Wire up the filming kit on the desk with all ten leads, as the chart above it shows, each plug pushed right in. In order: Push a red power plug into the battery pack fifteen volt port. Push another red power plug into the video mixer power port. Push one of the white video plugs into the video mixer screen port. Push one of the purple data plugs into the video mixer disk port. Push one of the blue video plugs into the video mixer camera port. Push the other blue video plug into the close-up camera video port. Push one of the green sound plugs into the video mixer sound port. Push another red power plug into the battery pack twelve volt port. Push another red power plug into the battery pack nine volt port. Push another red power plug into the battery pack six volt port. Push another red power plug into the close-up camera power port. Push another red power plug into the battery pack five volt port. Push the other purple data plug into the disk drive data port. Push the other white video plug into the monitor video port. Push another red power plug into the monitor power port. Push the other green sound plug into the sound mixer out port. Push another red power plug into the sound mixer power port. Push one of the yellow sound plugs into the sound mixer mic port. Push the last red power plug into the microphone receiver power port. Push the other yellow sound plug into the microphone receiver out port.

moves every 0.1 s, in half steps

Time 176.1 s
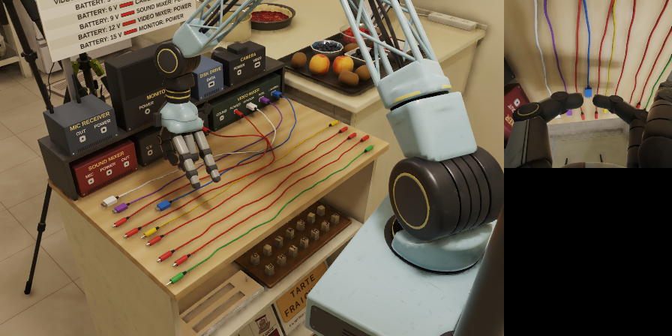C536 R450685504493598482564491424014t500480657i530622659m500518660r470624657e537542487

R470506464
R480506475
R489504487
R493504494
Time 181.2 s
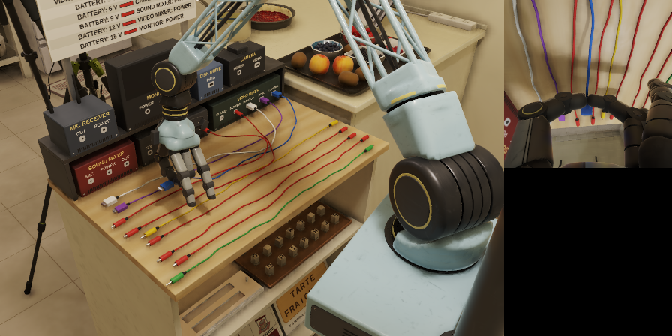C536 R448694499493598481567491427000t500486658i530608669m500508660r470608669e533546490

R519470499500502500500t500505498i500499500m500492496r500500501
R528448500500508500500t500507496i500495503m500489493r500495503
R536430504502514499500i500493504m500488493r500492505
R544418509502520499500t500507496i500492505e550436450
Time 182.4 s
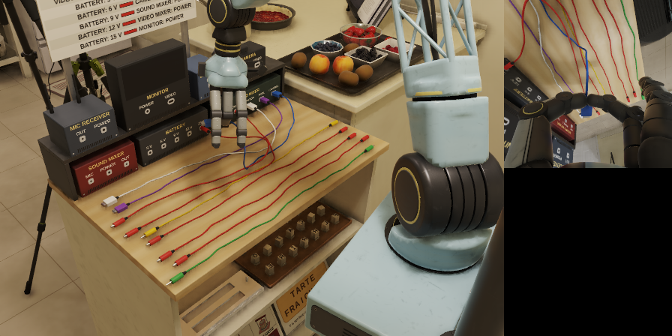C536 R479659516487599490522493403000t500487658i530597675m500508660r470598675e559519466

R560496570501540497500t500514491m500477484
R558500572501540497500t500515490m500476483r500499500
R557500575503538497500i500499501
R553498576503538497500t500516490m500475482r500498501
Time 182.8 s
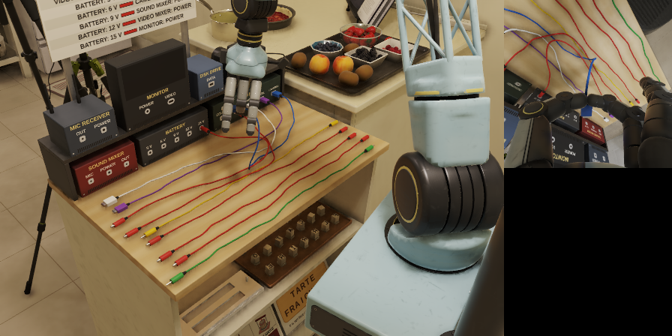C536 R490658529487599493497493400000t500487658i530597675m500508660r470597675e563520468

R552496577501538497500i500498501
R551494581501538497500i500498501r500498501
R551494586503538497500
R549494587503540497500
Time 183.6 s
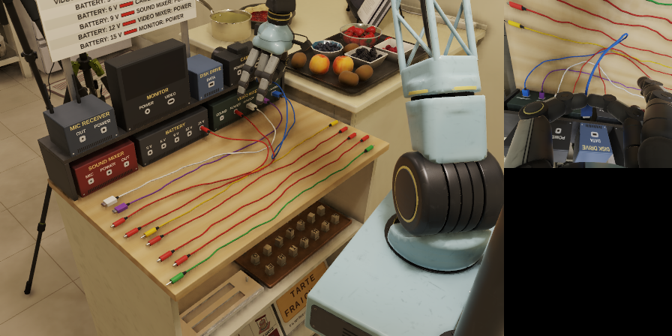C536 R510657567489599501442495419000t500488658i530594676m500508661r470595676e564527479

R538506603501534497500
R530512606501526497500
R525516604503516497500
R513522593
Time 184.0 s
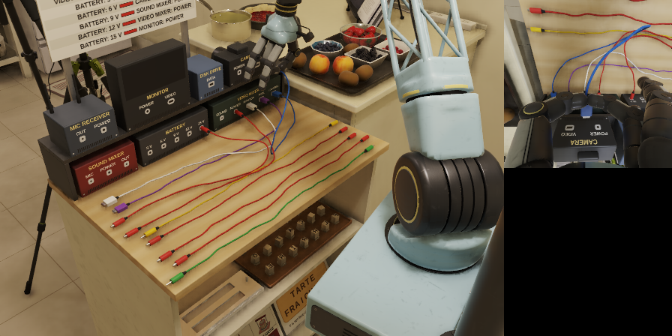C536 R516658586491600503428495431000t500488658i530594676m500508661r470595676e562538491

R501526578502502499500
R493526556
R488522538t500513492i500499501m500479486r500498501
R489514523r500499500
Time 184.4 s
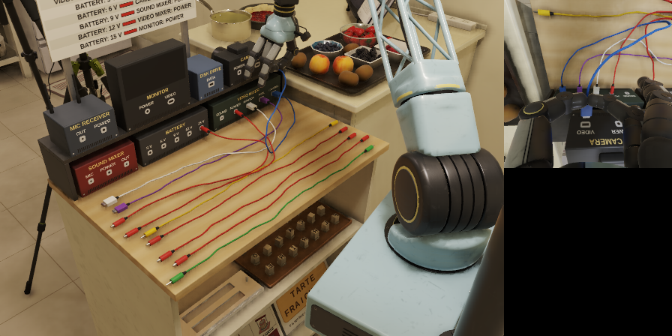C536 R517664601491600503427496432000t500487658i530594676m500508661r470595676e560549501

R492508514t500510494i500498501m500483490r500497501
R496506506t500508495m500487492
R498502501503500501500r500501500
R500500500i500501500
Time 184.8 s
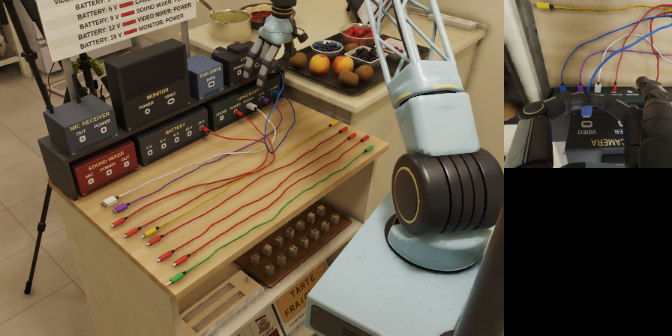C536 R515666604491600504427496432000t500487658i530592677m500508661r470593677e559551502

hold
hold
hold
R493500505
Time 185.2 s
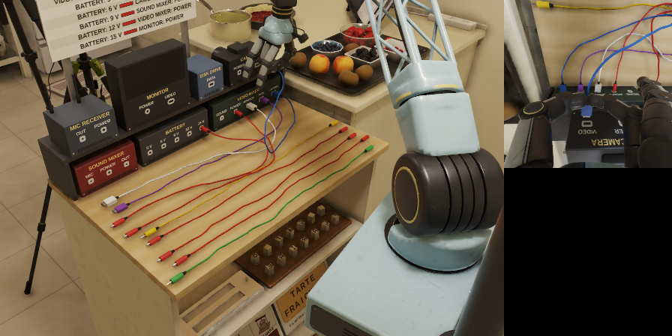C536 R515665604491600504427496432000t500487658i530594677m500508661r470594677e559550502

R487502511
R482506515
R482504515
R483502513
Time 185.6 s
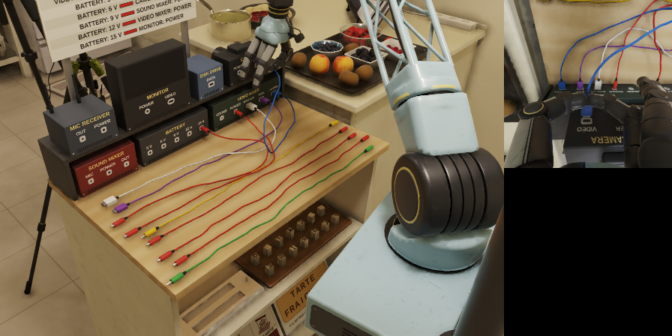C536 R512666606491600504427496432000t500487658i530594677m500508661r470594677e557554504

R485502512
R491506510
R493506509
R492504507
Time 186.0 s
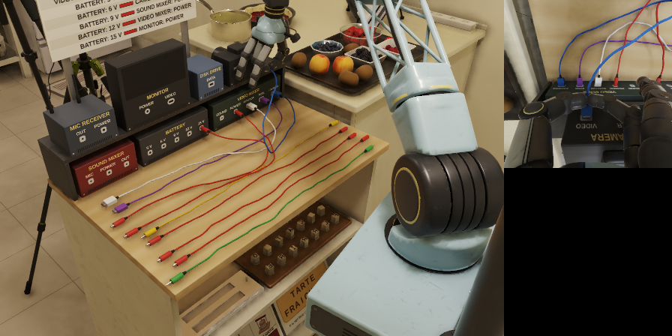C536 R510667609491600504427496432000t500487658i530594677m500508661r470594677e556556505

R492502507t500507496i500501499m500488493r500501499
R495500508503496503500t500505497i500505497m500492495r500504498
R495496508507492506500t500504498i500511494m500493496r500510495
R494496507i500514493r500513493
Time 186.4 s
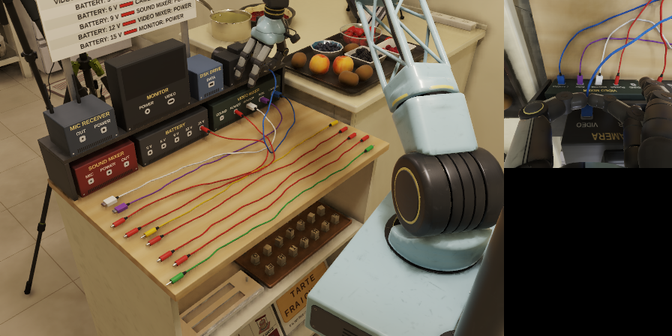C536 R509668610490599505428496431000t500487658i530597675m500508661r470596675e557557506

Ri500513493r500513493
Ri500509495r500510494
Rt500505497i500505496m500491495
Ri500502498
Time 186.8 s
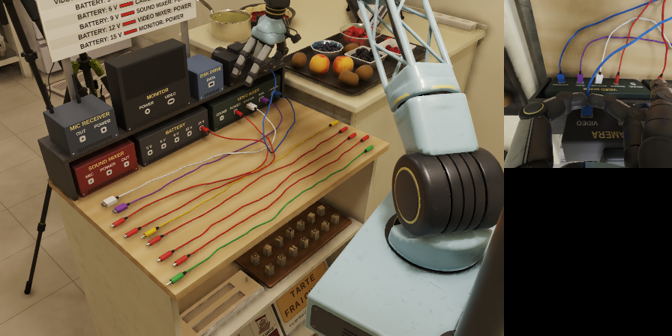C536 R509667610488599506429496430000t500487659i530612667m500508661r470612667e557556506

Rt500506496m500490494
Rm500489493
R492498503503496503500t500507496i500499501m500488493r500499501
R489496506506492504500
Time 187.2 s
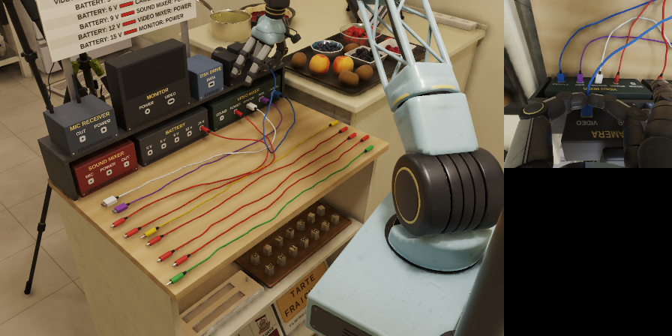C536 R509667610488599507429496429000t500487658i530613666m500508661r470613666e557556506

R488496509t500508495i500498502m500487492r500498501
R486496509503496503500
Rt500509495i500497502m500485491r500498501
R488496507i500498501r500498501
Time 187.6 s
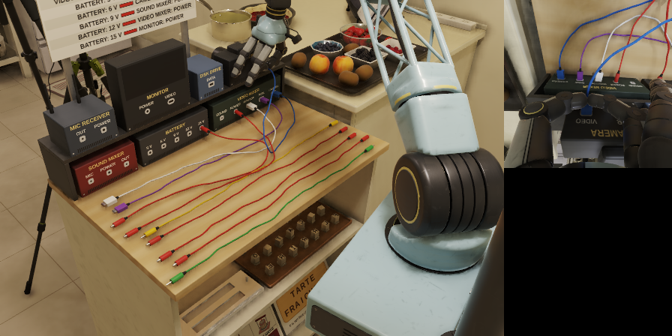C536 R509667611486599508432496427000t500487659i530611668m500508661r470610668e559556506

Rt500510494m500484490r500497502
Ri500498501r500497502
Ri500497502m500483489r500497502
Rt500511493i500497502m500482488
Ri500497502m500481488r500497501
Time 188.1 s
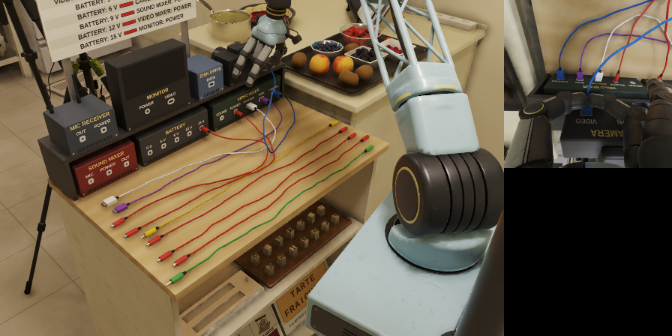C536 R509667611486599509431496427000t500487659i530607670m500508661r470607670e559556505

R492496503
R496496499t500512492i500498501m500481487r500498501
R497496499t500508494i500504497m500487490r500505498
Rt500500498i500513491m500500496r500514491
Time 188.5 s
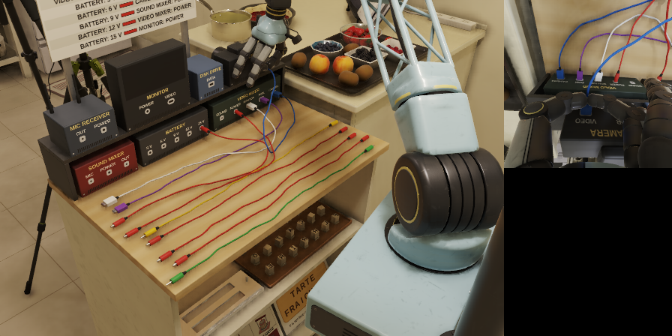C536 R508667611486599509432496427000t500487659i530604672m500508661r470604671e559555505

R498498501t500494500i500516489m500508499r500518487
Rt500493500i500514490m500510500r500515489
Rt500493500i500509493m500509501
Rt500494500m500504500
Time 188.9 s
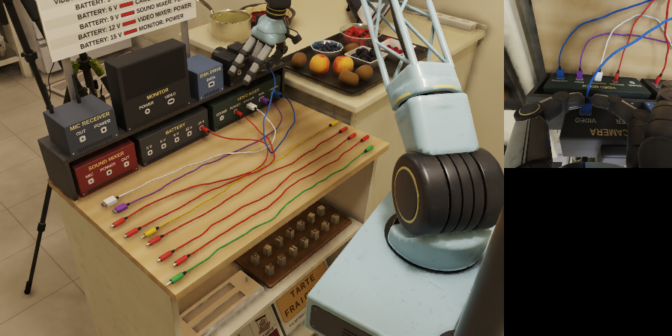C536 R508667611485599509432496427012t500481658i530623658m500517660r470624657e559555505

Rt500497500m500501500
R500496500t500501500r500502498
R501490497
R506482493
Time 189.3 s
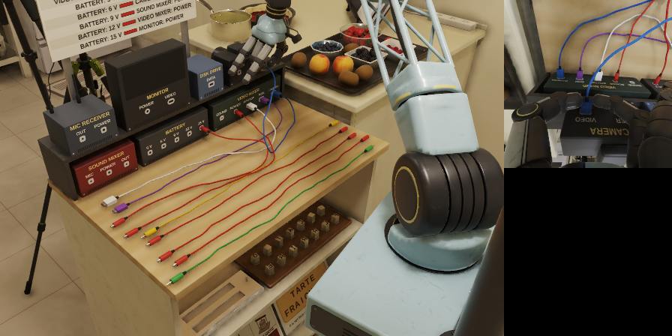C536 R508666611485599509432497427015t500480658i530624657m500518660r470623659e559555505

R514478486
R524478478
R536478464
R550474450498504501500
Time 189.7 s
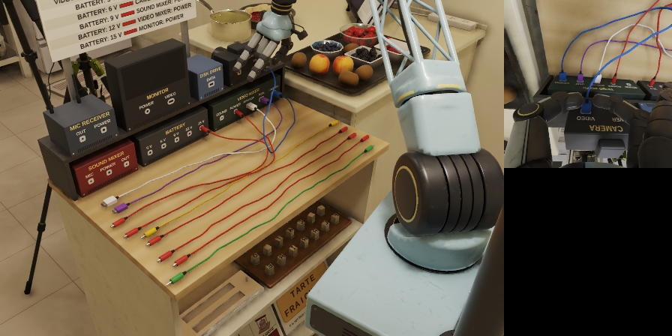C536 R512662608485598509432497427014t500480658i530624657m500518660r470623659e562549501

R562478443498518501500
R565484444498532501500
R562492448498538501500
R561494450498540501500
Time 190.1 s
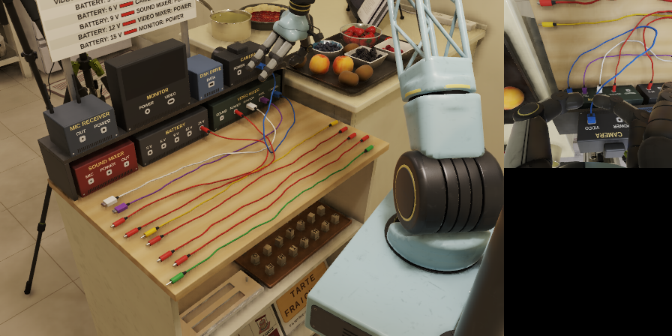C536 R526659595486598511420496441014t500480658i530624657m500518660r470623659e568537490

R559496453498540501500
R557496453498540501500
R554496455498540501500
R556496454498540501500
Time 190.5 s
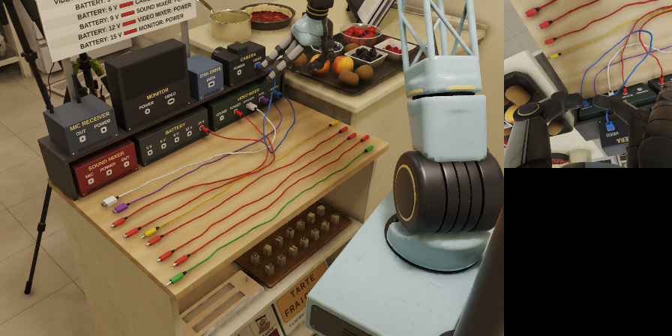C536 R538658586489598514406495466014t500480658i530624657m500518660r470623659e569528481

R554498455498538501500
R553500457498538501500
R553502457498540501500
R553502459498540501500
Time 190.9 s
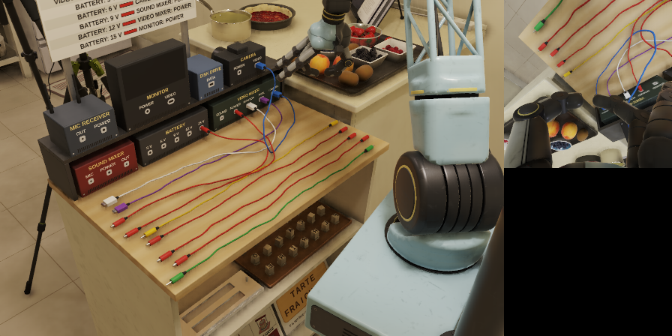C536 R549658578492598516400493494014t500480658i530624657m500518660r470623659e570523473

R553500457498540501500
R553500459500540500500
R551502458500540500500
R553504457500538500500
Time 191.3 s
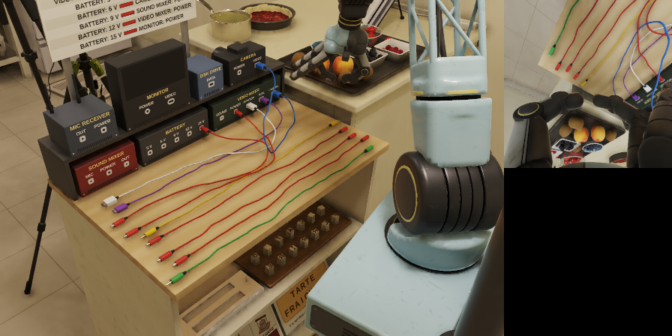C536 R560658569496598518403492523014t500480658i530624657m500518660r470623659e569518466

R553510459498538501500
R554516461500540500500
R550528462500540500500
R548540461501540502500
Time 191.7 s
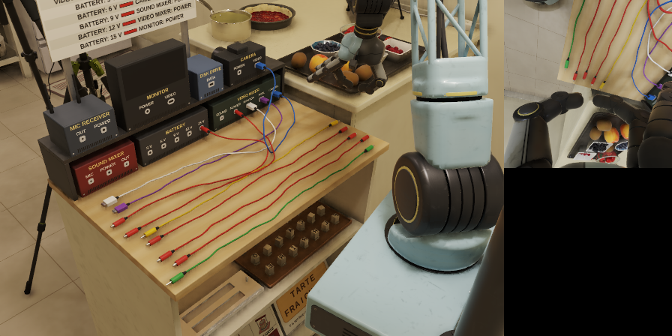C536 R570661562500598518411492546014t500480658i530624657m500518660r470623659e569516462

R546558464501540502500
R543570472500538500500e481518530
R529576481500534500500
R515574488500528500500
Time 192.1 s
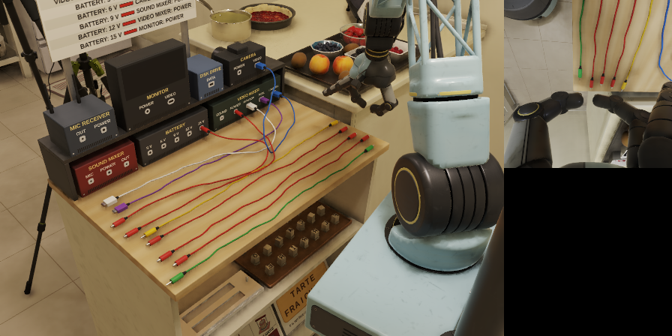C536 R579675555504598518430490570014t500480658i530624657m500518660r470623659e567520468

R509562495500520500500
R502546499500512500500
R498530501
R498518501
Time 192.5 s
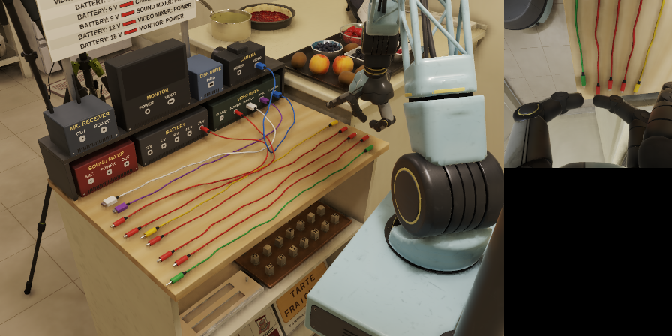C536 R580685555506598517437490577014t500480658i530624657m500518660r470623659e565524475

R500508500
R500504500
hold
hold
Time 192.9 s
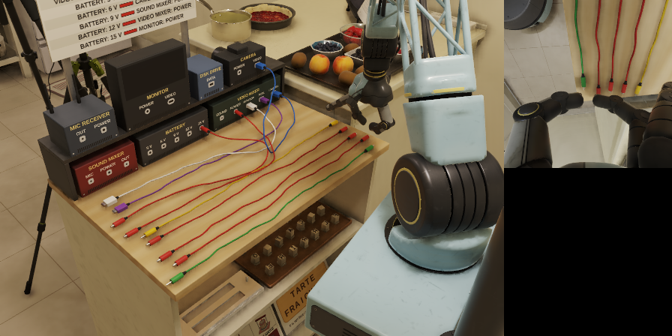C536 R580687555506598517437490577014t500480658i530624657m500518660r470623659e565525476

hold
R500512500502498499500
R499528498500496500500
R500554494499490498500
R500572494500488500500
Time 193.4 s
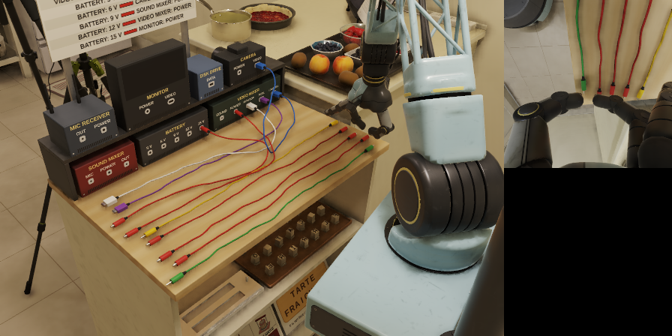C536 R580692555506598517435491575014t500480658i530624657m500518660r470623659e565528480

R500572494500490500500
R501560496
R499544498
R499534498
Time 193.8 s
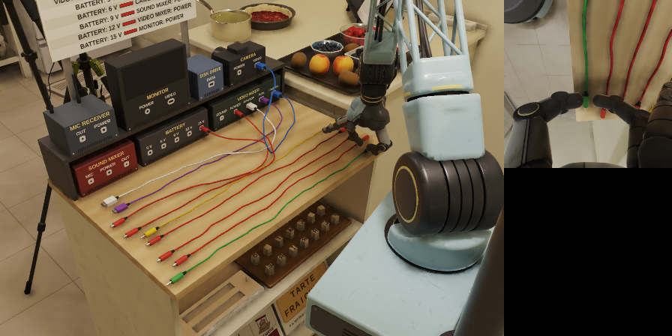C536 R580705554505598517431491572014t500480658i530624657m500518660r470623659e568535488

R500522500
R499516498
R500508500
R502504499
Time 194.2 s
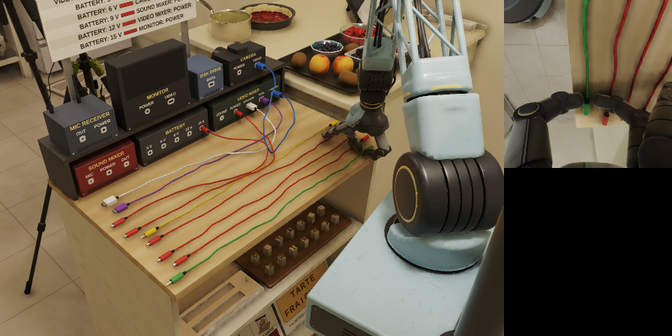C536 R580709554505598517431491572014t500481657i530624657m500518660r470623659e568537491

Rt500499501
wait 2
R503502501
R504502501t500500501m500498500r500502498
R504502501t500503501m500495500
Rt500503501
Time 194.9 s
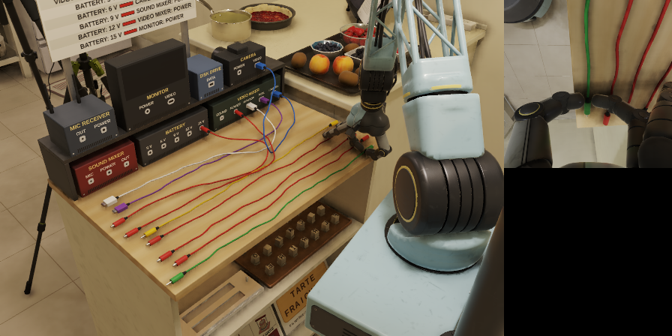C536 R581709554505598517431491572010t500482657i530624657m500516660r470622659e569537491

Rt500503501m500495500
R501502502t500503501m500495500
Rt500503501m500495500
Rt500499500m500498499
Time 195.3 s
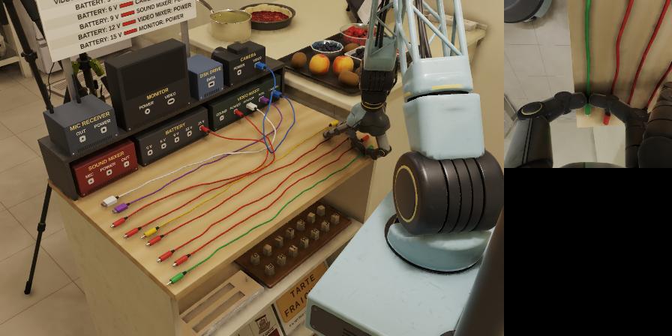C536 R581709554505598517431491572003t500485657i530624657m500512661r470622659e569537491

Rt500502498i500497502m500493495r500499500
Rt500505496i500494505m500488492r500496503
Rt500507496i500493506m500487492r500493506
R500500500t500508497i500492506m500488494r500494504
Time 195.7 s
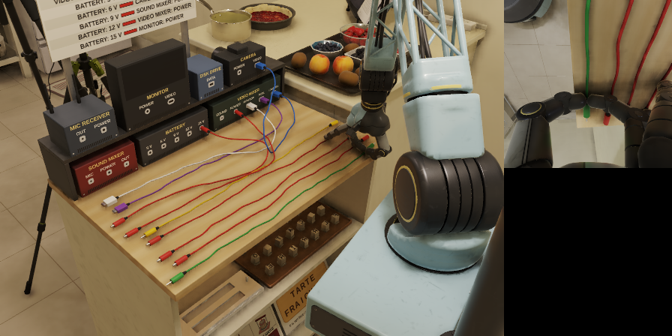C536 R581709554505598517431491572000t500485656i530619662m500508658r470614666e569537491

R500494500i500492506m500488494r500495503
R500486500t500506498i500492506m500491496r500496502
R497478499t500504498i500492505m500495498r500494503
R494470496t500503499m500497499
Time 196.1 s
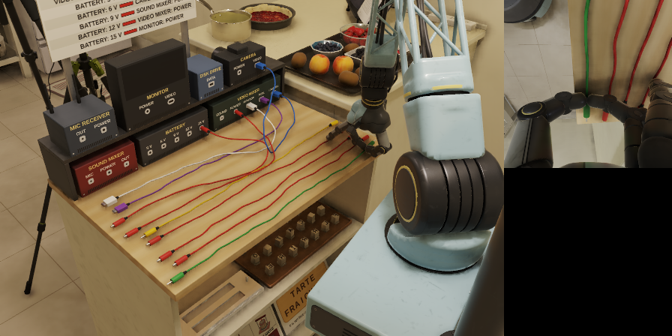C536 R581706554505598518431490572000t500486657i530609669m500508659r470607670e569536489

R490460491r500496502
R486452486i500496502m500496498
R484454485t500503498i500494503m500495497r500496502
R485462488t500504498i500492504m500494497r500494503
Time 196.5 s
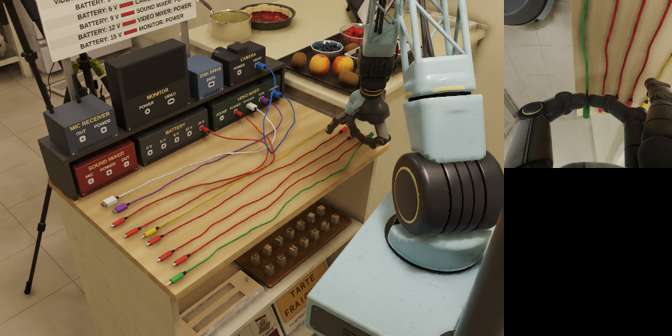C536 R578698551505598518431490572000t500486657i530604671m500508659r470604672e566529482

R493476492i500493504r500493504
R496486495i500494503r500494503
R497494499
hold
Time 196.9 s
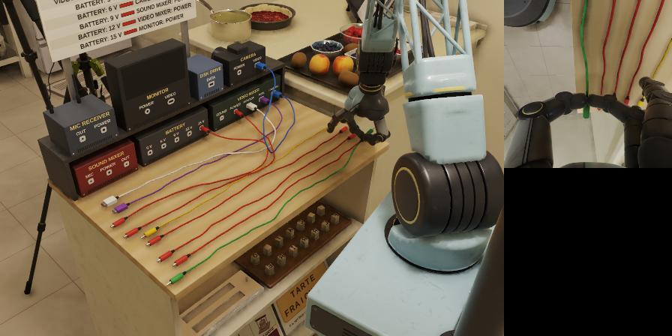C536 R577694550505598518431490572000t500487657i530597675m500508660r470596675e565527479

Ri500498501r500498501
hold
R500498500
R499484496500498500500
R495466493500496500500
R490444491501488502500
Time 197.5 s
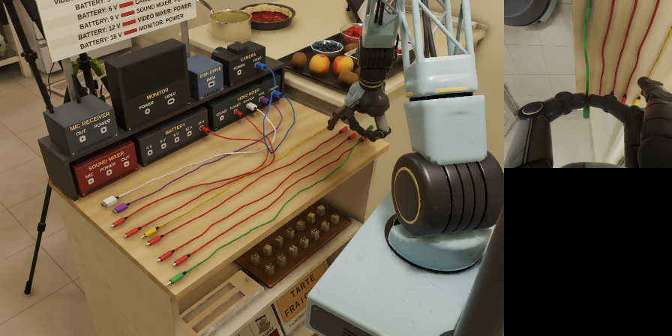C536 R576690549505598518430490571000t500487657i530595676m500508660r470595676e565525476

R482426492501480502500
R469414492499472503500m500493496
R454410491499464503500t500505498m500492496
R442418493499462503500t500506497m500490495
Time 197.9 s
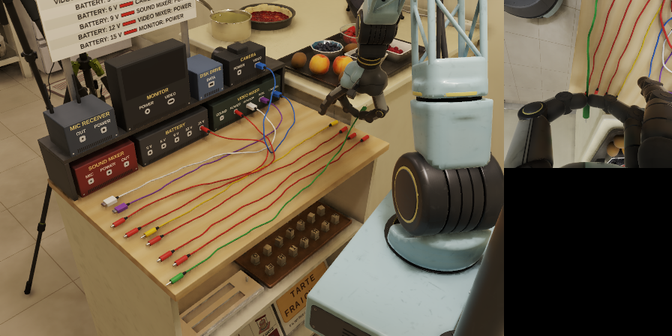C536 R569672547499598519416489554000t500487658i530595676m500508660r470594676e569516462

R435430498499460504500m500489494
R430448500498460505500t500507496m500488493
R430462502497460503500t500508495m500487491
R429476505497462503500
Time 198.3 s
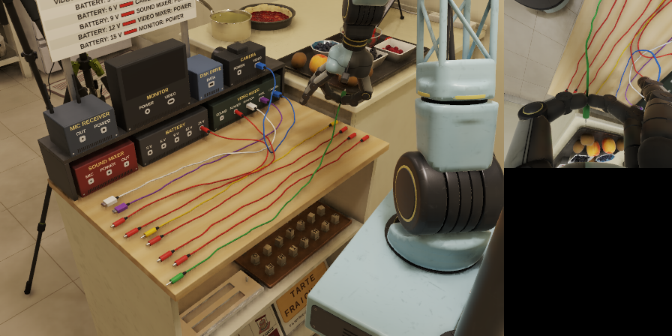C536 R555662547492598516405488528000t500487658i530595676m500508660r470594676e571512455

R430484506499462503500t500509495m500486491
R430492506498460505500
R430494506498460505500
R431498508497462503500e493510522
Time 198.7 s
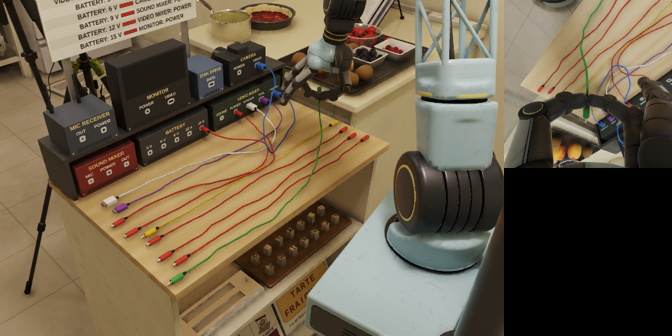C536 R541660548486598512401486501000t500487658i530595676m500508660r470594676e571513457

R429498511499462503500e490512525
R429500511497460503500e491514529
R432498512497460503500
R430498513497460503500
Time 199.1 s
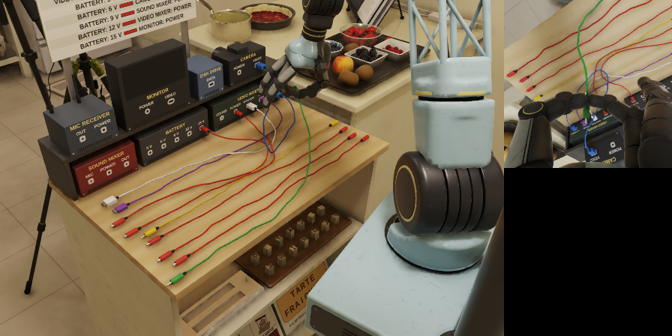C536 R526660550483598505405485474000t500487658i530595676m500508660r470594676e569516463

R426498514499462503500
R427502516499462503500
R426506519497462503500
R425514521496460501500
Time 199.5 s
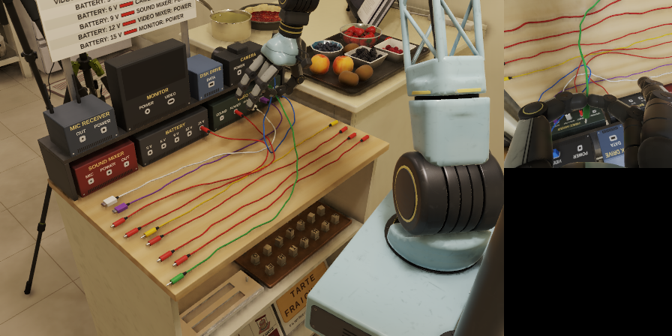C536 R511660553481598499416483449000t500487658i530595676m500508660r470594676e566521471

R422522526496462501500
R419538530498466501500
R423556534499474503500
R428574537499486503500
